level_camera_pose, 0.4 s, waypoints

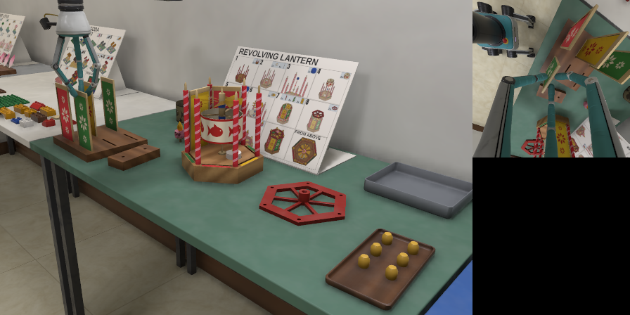R -405 270 1162, 0 100 0, 72 0 70, 18, tips 0 -16 200, 13 7 199, -13 8 200. Base. Camera 448, 0 36 93, 100 -1 0
R399568540500600500572500570018t500500500i500500500m500500500 B500500500

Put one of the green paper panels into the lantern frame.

R399568540500600500572500570004t500509500i494497500m507496500
